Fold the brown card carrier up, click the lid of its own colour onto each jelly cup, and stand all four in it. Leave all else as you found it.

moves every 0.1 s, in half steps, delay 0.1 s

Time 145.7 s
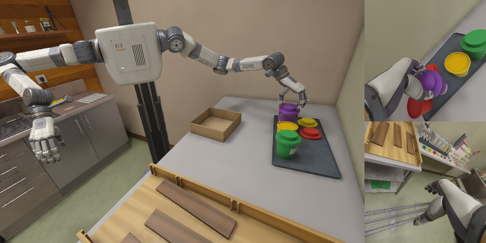C529 R364589379500600499537499407091t515494625i521600626m504599626r487600622l472599605e294511451 L615594426500600500428500569054t515489625i521421626m503420625r488427622l473424609e555555513

L500508500
L498522499
L498528499
L500526497
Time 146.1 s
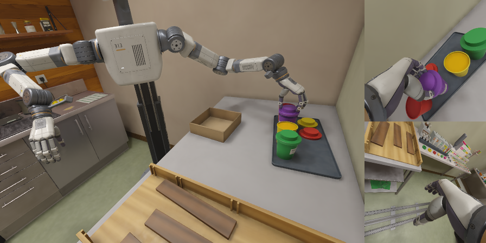C529 R364589379500600499537499407091t515494625i521600626m504599626r487600622l472599605e294511451 L615597426500600500428500569054t515489625i521421626m504420625r488427622l473424609e554556513

L501520498
L498518499
L499522502
L500530500
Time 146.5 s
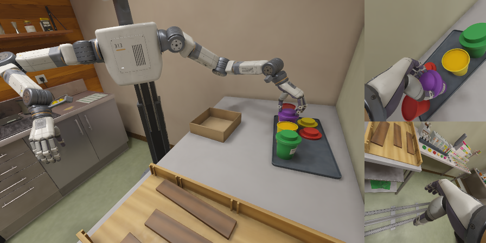C529 R364589379500600499537499407091t515494625i521600626m504599626r487600622l472599605e294511451 L615601426500600500428500569054t515490625i521421626m504420625r488427622l473424609e553557512

L500538500500498500500
L499550502
L500556503
L502556504
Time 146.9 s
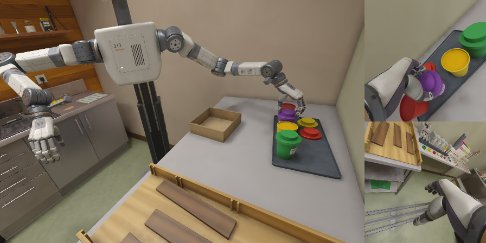C529 R363589380500600499537499407091t515494625i521600626m504599626r487600622l472599605e294510451 L615602425501600499427502569055t513492624i521423625m504422625r488427622l473424609e553558511

L502544504
L500518506
L500506506
L502504504
